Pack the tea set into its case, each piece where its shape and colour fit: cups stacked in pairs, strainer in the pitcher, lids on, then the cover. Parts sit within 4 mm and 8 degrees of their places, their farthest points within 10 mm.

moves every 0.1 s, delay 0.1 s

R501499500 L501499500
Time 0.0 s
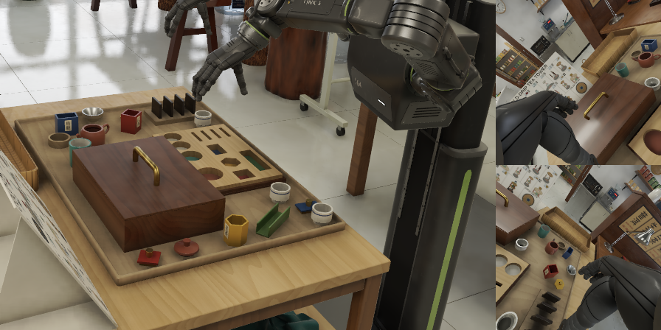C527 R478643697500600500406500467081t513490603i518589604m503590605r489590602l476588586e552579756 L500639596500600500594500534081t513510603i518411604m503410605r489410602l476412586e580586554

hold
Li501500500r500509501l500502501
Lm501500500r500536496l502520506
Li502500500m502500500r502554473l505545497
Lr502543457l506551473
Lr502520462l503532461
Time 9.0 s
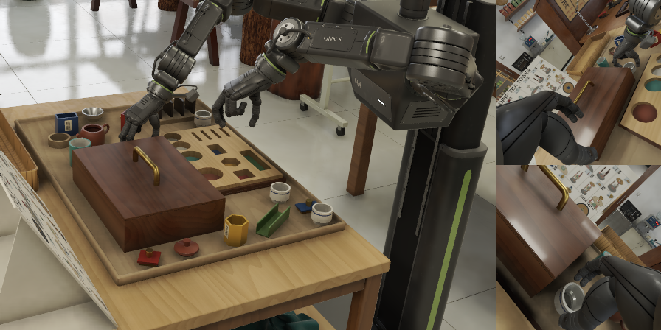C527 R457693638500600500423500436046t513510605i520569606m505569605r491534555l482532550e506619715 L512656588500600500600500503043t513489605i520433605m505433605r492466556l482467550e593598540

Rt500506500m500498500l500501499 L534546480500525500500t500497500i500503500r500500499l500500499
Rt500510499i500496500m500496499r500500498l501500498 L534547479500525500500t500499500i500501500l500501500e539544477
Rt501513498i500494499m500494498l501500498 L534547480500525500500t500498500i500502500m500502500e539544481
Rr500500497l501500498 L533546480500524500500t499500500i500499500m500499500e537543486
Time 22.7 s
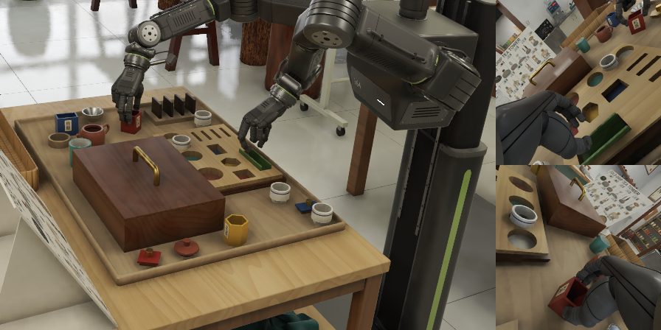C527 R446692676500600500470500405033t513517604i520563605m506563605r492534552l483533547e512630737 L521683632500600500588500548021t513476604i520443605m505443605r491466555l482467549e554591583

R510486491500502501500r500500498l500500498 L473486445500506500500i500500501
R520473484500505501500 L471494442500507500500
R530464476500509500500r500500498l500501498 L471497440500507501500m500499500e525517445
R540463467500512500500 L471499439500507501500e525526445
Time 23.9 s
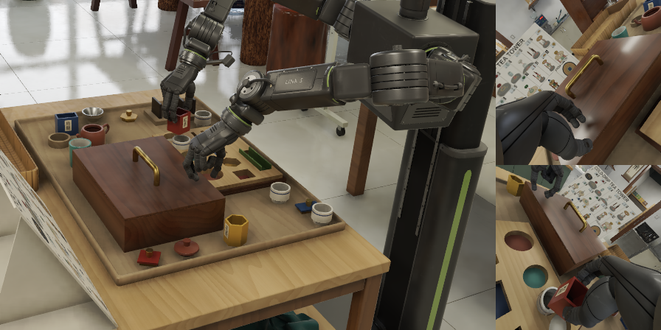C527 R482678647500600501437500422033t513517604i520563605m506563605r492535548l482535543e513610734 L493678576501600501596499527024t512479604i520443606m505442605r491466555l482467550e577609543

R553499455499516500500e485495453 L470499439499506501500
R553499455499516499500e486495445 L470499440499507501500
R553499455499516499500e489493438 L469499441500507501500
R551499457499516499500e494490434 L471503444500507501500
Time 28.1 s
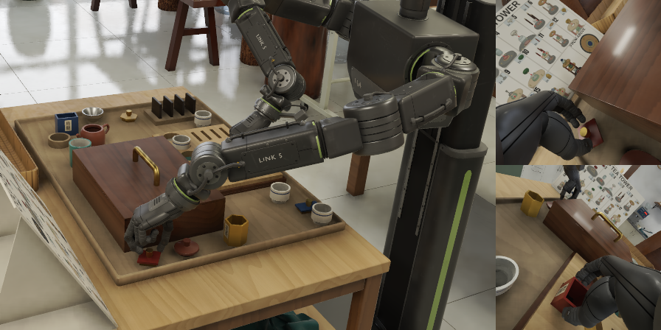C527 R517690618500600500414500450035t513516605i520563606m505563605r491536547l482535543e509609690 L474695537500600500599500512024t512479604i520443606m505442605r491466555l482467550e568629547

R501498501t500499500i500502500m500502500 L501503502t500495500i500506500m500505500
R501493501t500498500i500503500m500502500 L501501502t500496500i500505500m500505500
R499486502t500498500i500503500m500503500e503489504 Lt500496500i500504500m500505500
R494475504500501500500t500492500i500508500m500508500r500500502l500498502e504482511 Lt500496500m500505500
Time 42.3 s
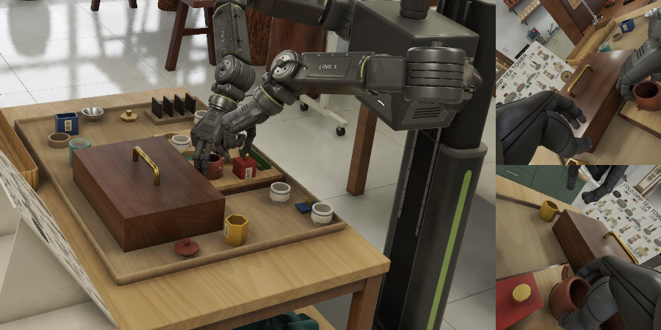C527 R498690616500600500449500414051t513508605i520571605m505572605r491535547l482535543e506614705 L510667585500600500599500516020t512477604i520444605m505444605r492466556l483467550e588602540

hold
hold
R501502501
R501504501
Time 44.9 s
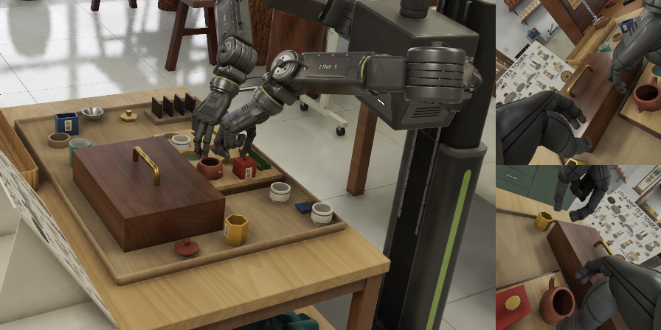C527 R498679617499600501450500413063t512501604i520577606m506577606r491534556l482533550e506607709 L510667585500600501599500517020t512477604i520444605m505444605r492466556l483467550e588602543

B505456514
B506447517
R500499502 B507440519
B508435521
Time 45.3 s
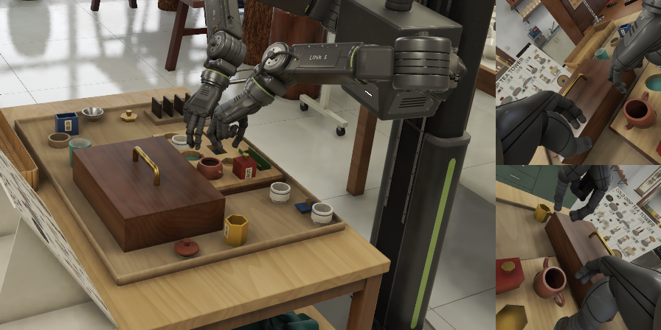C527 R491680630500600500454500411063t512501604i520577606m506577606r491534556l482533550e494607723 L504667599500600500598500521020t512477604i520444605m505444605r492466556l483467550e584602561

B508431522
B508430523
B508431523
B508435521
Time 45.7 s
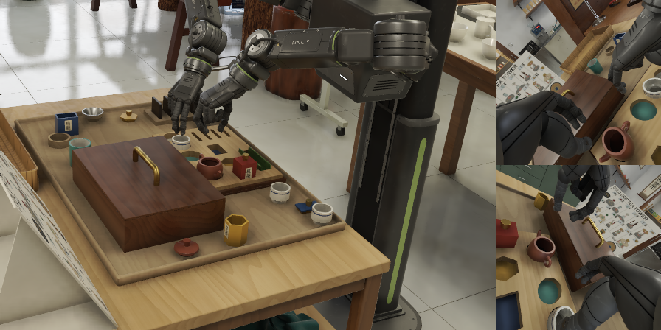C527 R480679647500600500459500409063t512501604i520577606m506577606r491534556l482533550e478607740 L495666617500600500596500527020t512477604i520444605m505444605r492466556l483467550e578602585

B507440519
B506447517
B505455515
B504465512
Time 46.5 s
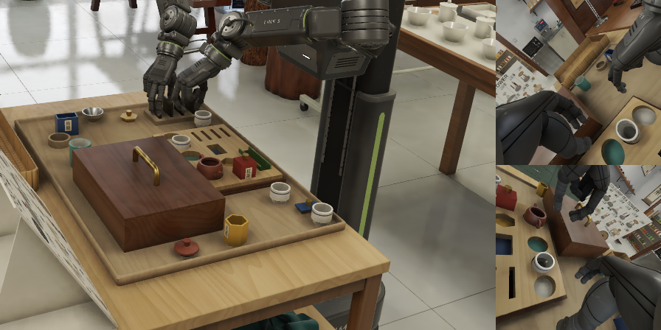C527 R466679667500600500466500406063t512501604i520577606m506577606r491534556l482533550e460607757 L484666638500600500594500535020t512477604i520444605m505444605r492466556l483467550e570602608

hold
hold
hold
hold
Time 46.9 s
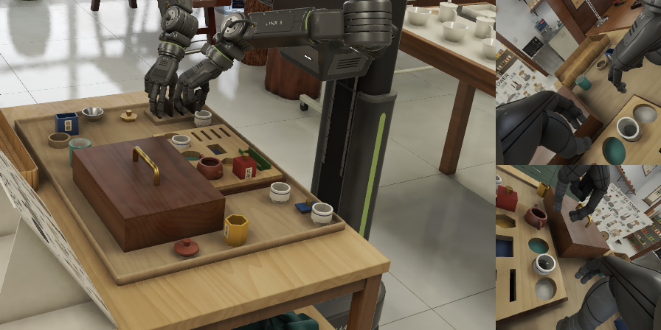C527 R467679666500600500466500406063t512501604i520577606m506577606r491534556l482533550e460607757 L484667637500600500594500534020t512477604i520444605m505444605r492466556l483467550e570602608

hold
L496499500t500502500i500499500m500499500
L488499499500499500500t500507500i500493500m500493500
L474499496500498500500t500513500i500488500m500488500
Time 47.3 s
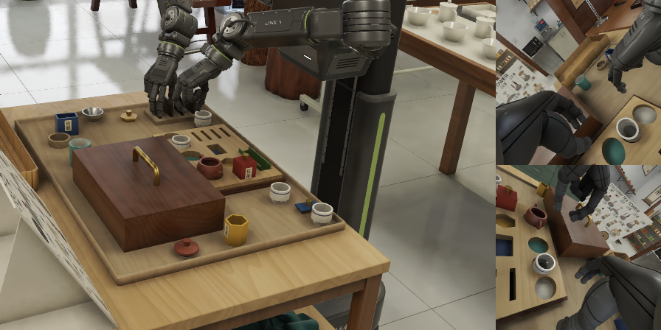C527 R467679666500600500466500406063t512501604i520577606m506577606r491534556l482533550e460607757 L484666637500600500594500534021t512478604i520444605m505444605r492466556l483467550e569602608

L461499494500497500500t500516500i500484500m500484500
L447499491500496500500t500513500i499487500m500487500e457499517
L438500490500495500500
L433499490499494501500
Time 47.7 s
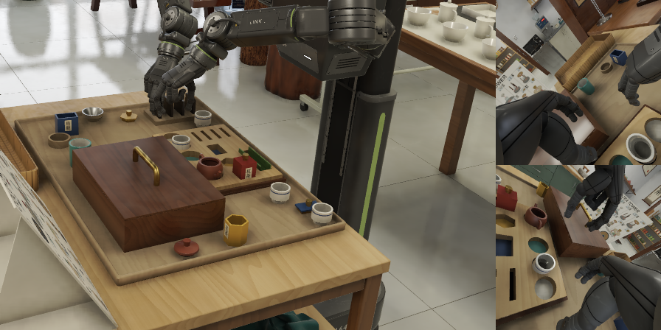C527 R467679666500600500466500406063t512501604i520577606m506577606r491534556l482533550e460607757 L471666634501600501593499538054t512494605i520427605m505427605r492466556l483467550e557601612

L431499489499494501500
L430499489499494501500
L431501489500495501500e444521537
L433508489500495502500
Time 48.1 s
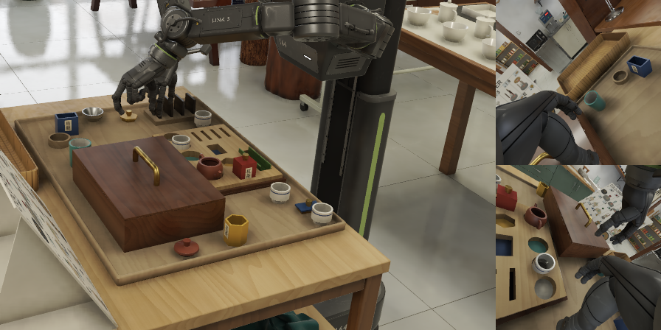C527 R467679666500600500466500406063t512501604i520577606m506577606r491534556l482533550e460607757 L449666630501600501590499544058t512496605i519425605m505425605r492466556l483467550e539606621

L437516490499495502500
L448527492499496502500
L461534494499496501500
L477532497
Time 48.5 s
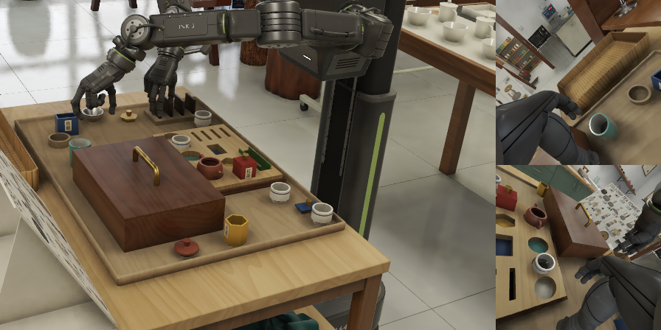C527 R467679666500600500466500406063t512501604i520577606m506577606r491534556l482533550e460607757 L429672626501600501588499548058t512496605i519425605m505425605r492466556l483467550e524618634

L489526498
L496515499
L500507500
hold
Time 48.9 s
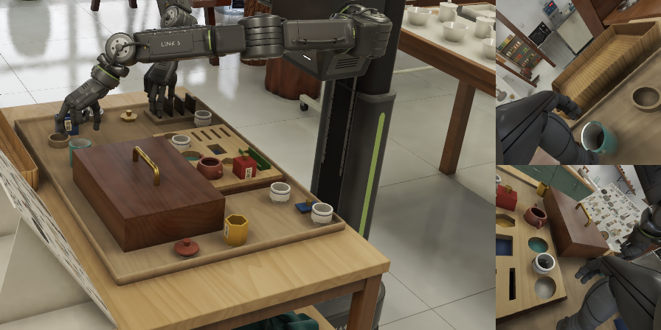C527 R467679666500600500466500406063t512501604i520577606m506577606r491534556l482533550e460607757 L425680625501600500587499549058t512496605i519425605m505425605r492466556l483467550e520624638

hold
hold
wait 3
L503499500
hold
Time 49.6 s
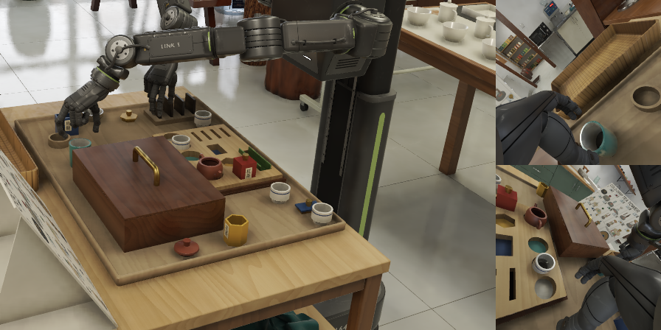C527 R467679666500600500466500406063t512501604i520577606m506577606r491534556l482533550e460607757 L425681625500600500587500549058t512496605i519425605m505425605r492466556l483467550e520624638

hold
hold
hold
R496499503500502500500 L501507501
R489500506500504500500 L501515501
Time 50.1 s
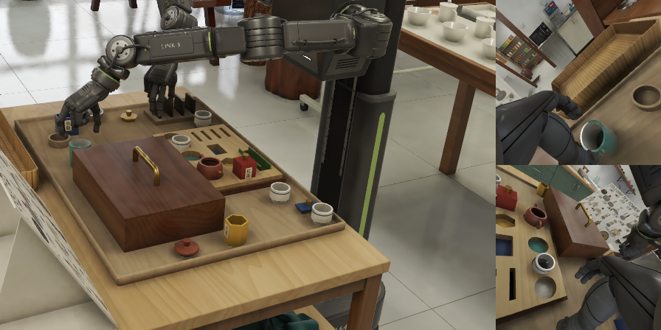C527 R467679666500600500466500406063t512501604i520577606m506577606r491534556l482533550e460607757 L425681625500600500587500549058t512496605i519425605m505425605r492466556l483467550e520624638

R476500512500508500500 L501521501
R463500518500512500500 L501522501
R451499524500517500500e497503520 L501518501
R442499528500520500500e498502521 L501512501t500497500i500504500m500503500
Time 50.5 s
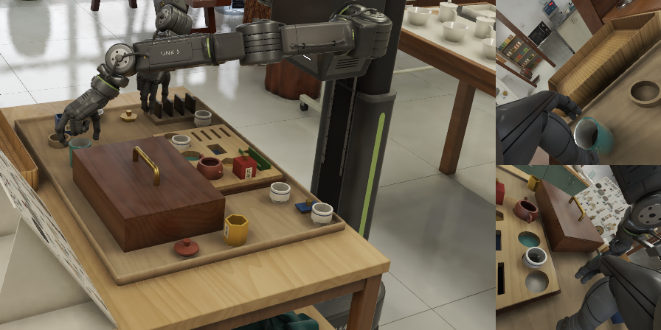C527 R458679670500600500458500409063t512501604i520577606m506577606r491534556l482533550e459608762 L425687625500600500587499549058t512496605i519425605m505425605r492466556l483467550e519628639

R438499530500522500500e498503520 L502506501t500492500i500509500m500508500
R436500530500522500500e498506516 L502503501t500499500i500501500m500503500
R438501530500522501500e498507513 L502501501t501494500i500503500m500503500r500500499l500500499
R441504529500520501500e498508509 Lt500499500i500502500m500502500l499500500
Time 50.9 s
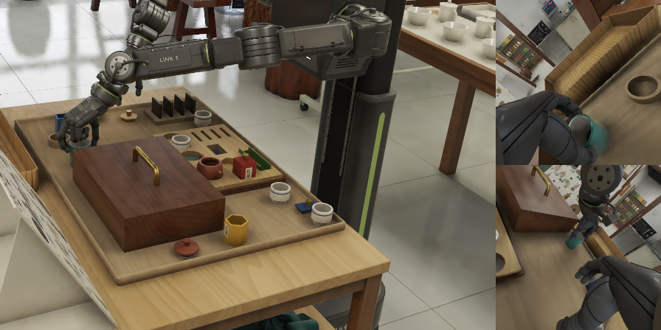C527 R438679678501600500438500422063t512501604i520577606m506577606r491534556l482533550e458609768 L424690625500600500587500549049t512492605i519430605m505430605r492466556l483467550e519629639

R452512524500517501500 Lt500496500i500505500m500505500l500500501
R463520518500513501500 Lt500501500i500505500m500505500
R478523511 Lt500499500i500501500m500501500
R489521506 L503498500t501492499i500502500m500502499l500500499
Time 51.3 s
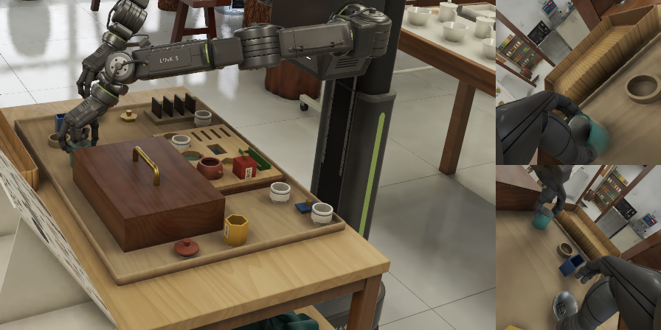C527 R422684685500600500424500434063t512501604i520577606m506577606r491534556l482533550e457613770 L424690625500600500587500549045t512491605i520434605m505433605r492466555l482467551e519629640

R497513502500502501500 L504495500t501485498i500504500m500504499r500500497l500500498
R500506500500501500500 L506489500500501501500t501483498i500506500m500506499l501500498
L513477502500502501500t501485498i499507499l501500498e510478484
L522467503500503500500t501485498i499509499m500509498r500500498l501500498e517467476
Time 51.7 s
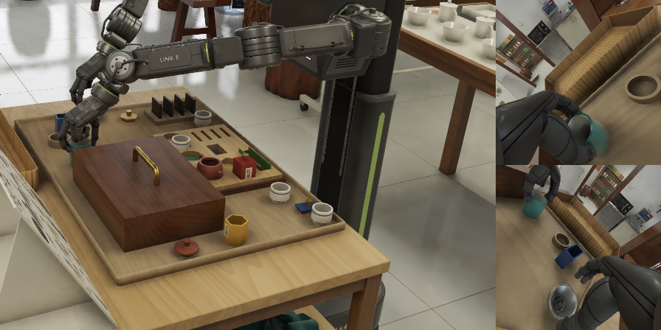C527 R420688686500600500423500436063t512501604i520577606m506577606r491534556l482533550e457615769 L425688625500600500587500549043t513488604i520433606m505432605r492466553l483467549e521627637

R502499500 L534458505500505500500r500500498l500500498e528457467
L545454507500507500500r500500498l500500498e538454462
L554453508500509500500e545455461
L560455509500509499500r500500498l500500498
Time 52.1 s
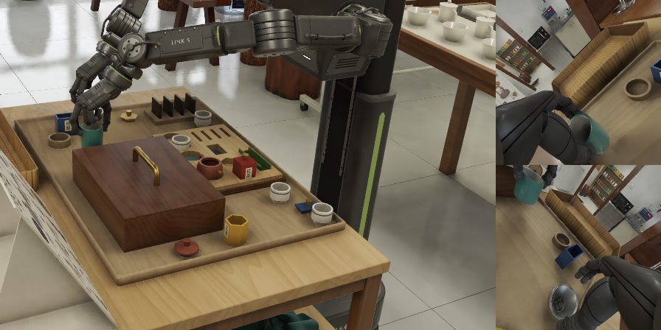C527 R420688686500600500423500436063t512501604i520577606m506577606r491534556l482533550e457615769 L435676627499600500590501544042t513488604i520433605m506433605r492466550l482467546e532612626

L563463510501510499500
L564473510501510499500
L563484511501510499500r499499499l500499499e552485472
L563492510500510499500e550491475
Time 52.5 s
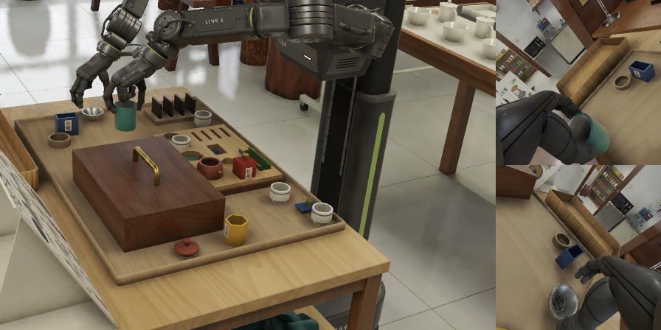C527 R421688686500600500423500436063t512501604i520577606m506577606r491534556l482533550e457615769 L454665630499600500594501534042t513488604i520433605m506433605r492466549l482467545e550603615

L563498510500510499500e550495478
L562501510500510499500e549501480
L557507510501509499500r500499499l500499499e545506482
L550515509501508499500e538511485
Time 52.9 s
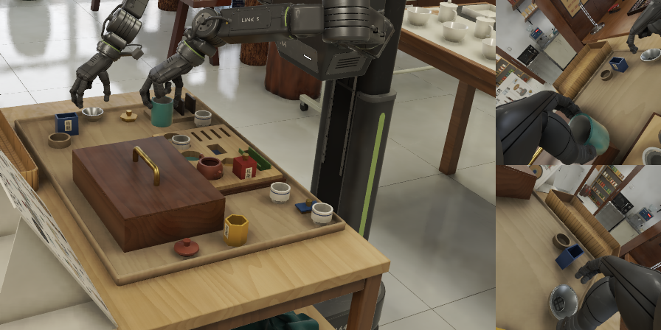C527 R421688686500600500423500436063t512501604i520577606m506577606r491534556l482533550e457615769 L473664634499600499597501524042t513488604i520433605m506433605r491465548l482466544e566602609

L538524507501507499500e526514488
L528533505e515517491
L517537503500503499500
L509536502
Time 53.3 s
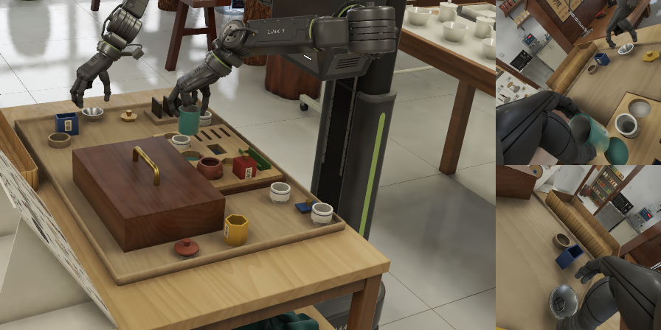C527 R421688686500600500423500436063t512501604i520577606m506577606r491534556l482533550e457615769 L485672636499600500598501517042t513488604i520433605m506433605r491464547l482465543e573607606

L504529502
L502520502
L501511501
hold
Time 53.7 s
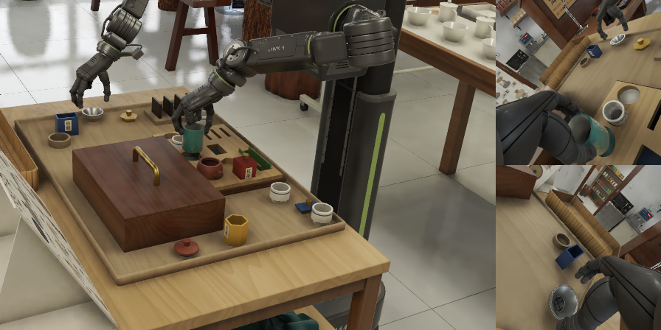C527 R421688686500600500423500436063t512501604i520577606m506577606r491534556l482533550e457615769 L487681637500600500599500516042t513488604i520433605m506433605r491464547l482465543e572611605

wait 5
L500499501
hold
hold
L500499501
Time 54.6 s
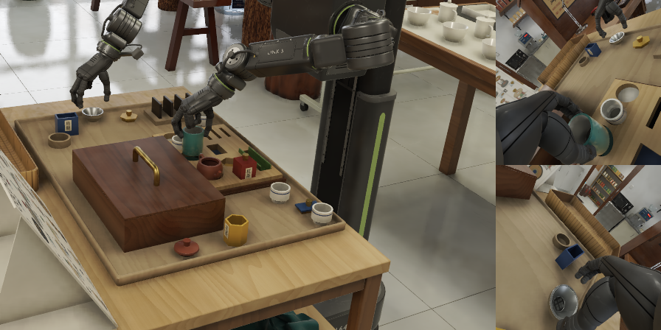C527 R421688686500600500423500436063t512501604i520577606m506577606r491534556l482533550e457615769 L486682636500600500599500516042t513488604i520433605m506433605r491464547l482465543e571611605

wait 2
L500502501
L500504501
L500506501
L501505501
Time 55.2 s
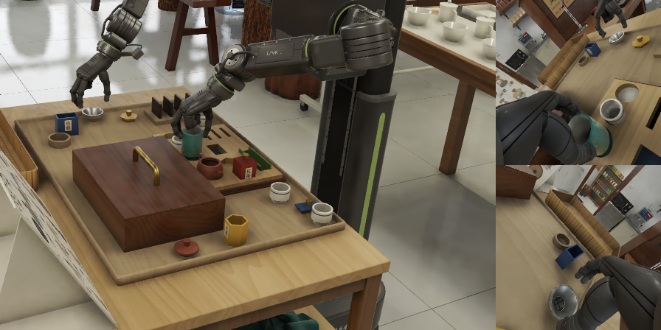C527 R421688686500600500423500436063t512501604i520577606m506577606r491534556l482533550e457615769 L486683637500600500599500516042t513488604i520433605m506433605r491464547l482465543e571612605

L501505501e499509498
L501505501e499511498
hold
hold
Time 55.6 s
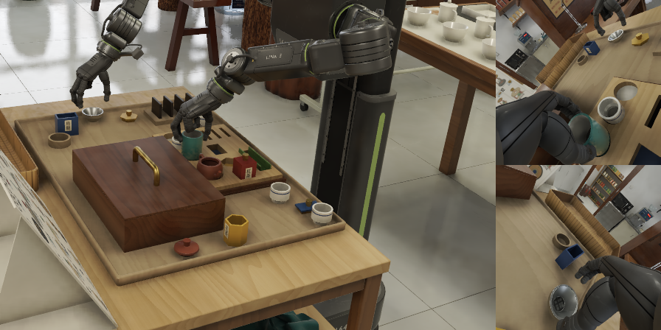C527 R421688686500600500423500436063t512501604i520577606m506577606r491534556l482533550e457615769 L486685637500600500599500517042t513488604i520433605m506433605r491464547l482465543e571615604

hold
hold
R501507501 L501504501t500486498m500507499r500499499
R501514501 L501508501t500487499i499507499
R501519501 L501510501t500488499m500506499
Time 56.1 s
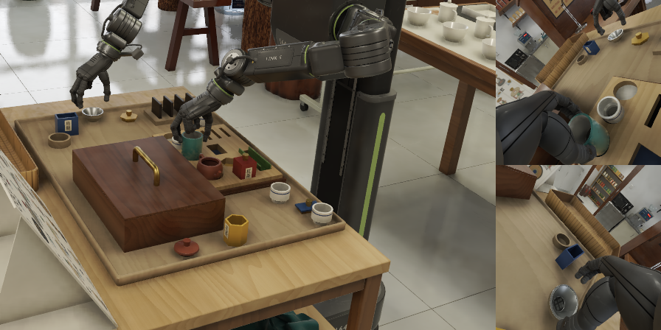C527 R421689686500600500423500436063t512501604i520577606m506577606r491534556l482533550e457616769 L486686637500600500599500517042t513488604i520433605m506433605r491464547l482465543e571616604

R500518501 L501508501t500491499i500505499m500505499
R500514501 Lt500497500i500501500m500501500
R501509501t500503500i500498500m500497500 L501500501t501500500i500499500m500499500
R501505501t500508500i500492500m500492500 Lt500501500i500498500m500498500
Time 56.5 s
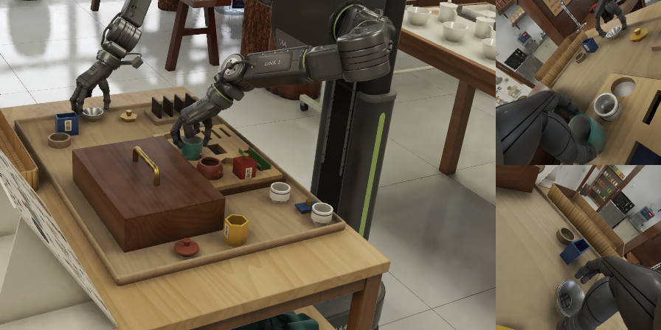C527 R420695686500600500423500436063t512501604i520577606m506577606r491534556l482533550e456619768 L486688637500600500599500516044t512490605i520433605m506433606r491464547l482465543e570617604

R501503501t500508500i500493500m500492500 L501498500t500501500i500498500m500498500
Ri500498500m500498499r500500499 L501494500t500502500i500497500m500498500
Rt500499500i500499500m500498500r501500500 L501487499t500497500i500503500m500503500r500503509l501502507
R501500500t500499500i500495500m500499500 L501475494500499500500t500491500i500509500m500510500
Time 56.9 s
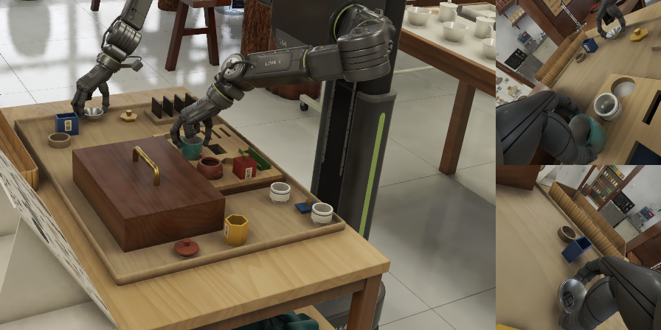C527 R420696686500600500423500436051t512508604i520571606m506571605r492534555l482533550e456620768 L486687637500600500599500517048t512491605i520430605m506430606r492464547l482465543e571616604

Ri500496500m499500500 L501466486500498500500t500489500i500512500m500512500
Rt500501500i499500500m500499500r499500500 L501466473500495500500t500497499i500500499m500500499
Rt501507500i499500500m500497500r499500499 L502471461500493500500t501491498i499500499m500500498r500499499l500500499
Rt501511499i499497499m500495499r500500497l501500498 L502482449500491500500t501488498r500500497l500500498e520496498
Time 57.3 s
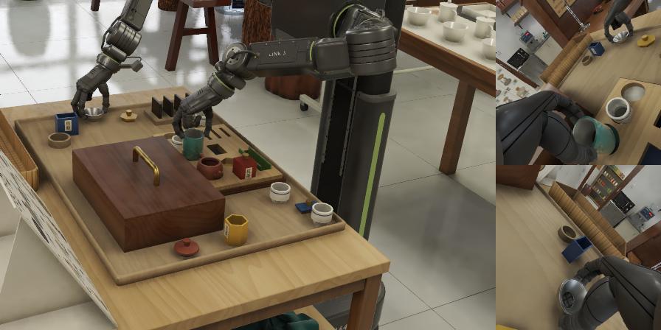C527 R420696686500600500423500436051t512506604i520569606m505570605r492534555l482533550e456620768 L487678631500600500598500519044t512490605i520434605m506434606r492467555l482467550e576613604

R501499500t501510500 L501490440500490500500i499505500m500505499l501500498e518500498
R504495499t500509500i500494500m500494499e501495496 L502496435500489500500r500500498l501500498e514502498
R508489496i500494500r500500498l500500498 L502498433500489500500t500492500r500500498l501500498
R516479490t500509499r500500498 L503499433499488500500r500500498
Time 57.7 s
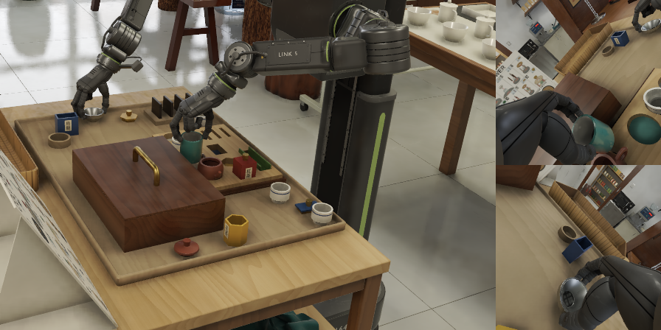C527 R421696686500600500423500436048t513508605i520569605m505569605r492533553l483533548e456619767 L487675612500600501595500530042t513488604i520432605m506433605r492467552l483467547e582613603

R523470483t500510499r500500498l500500498 L503499433499488500500
R532461475i500496500r500500498l500501498 L502500433499488500500t501492499i500505500m500504500r500500498l500500498
R539458470e506475481 L502500433499489500500i500505500m500505500r500500498e495503500
R537465472r499500498l500501498 L502499443499490501500t500500501m500503500r500499505l500500504
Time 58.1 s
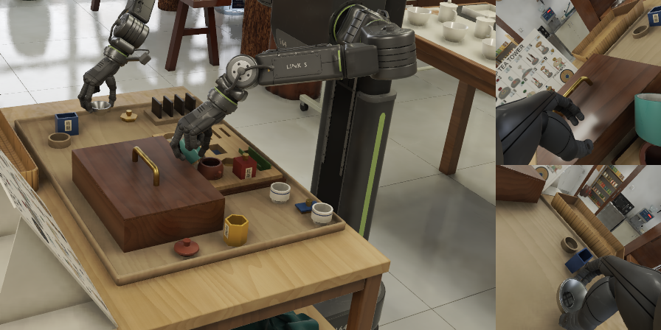C527 R428686680500600500423500436048t512508604i520569605m505568605r492533550l482534545e457613764 L488675591500600501591499542026t513478604i519440605m506440605r492467550l482467545e583615603

R526478481 L502499463t499500500i500501500
R513490492 L501499483t499503501m500499501
R504497499500500500500r500501499l500501499 L500499496499499500500t500501500i501500500m500500501
hold
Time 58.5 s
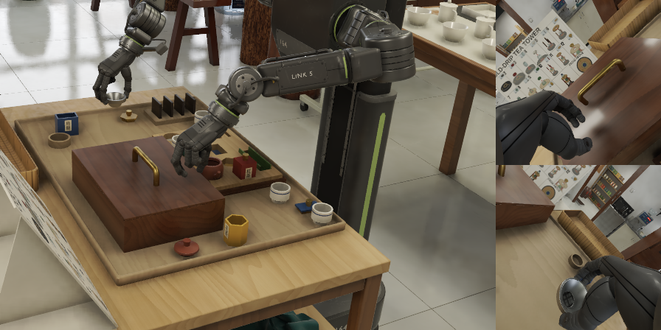C527 R437679674500600500423500436048t512508604i520569606m505568605r491533549l482534544e459609761 L489675578499600501588500548024t513478604i519442605m506441605r492466555l482467550e583615603

L500499502
R501499501 L501499501
Rr500501499
L501499502t500503500i500497500m500497500
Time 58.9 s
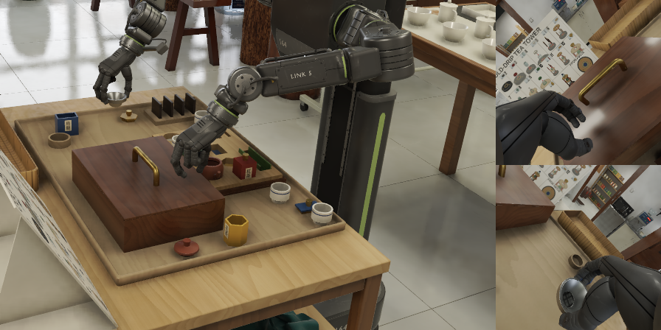C527 R436679674500600500423500436048t512508604i520569606m505568605r492534548l482535543e459609761 L489675578500600500587500548024t513479604i520442605m506442605r492466555l482467550e583615603

R499499505 L500499507499499499500t500509500i500492500m500492500
R497499509 L499499515498497498500t500514500i500487500m500487500e496502500
R493499515 L498499529495494496500t500515500i500486500m500486500e492499501
R490500520 L496499543493490495500
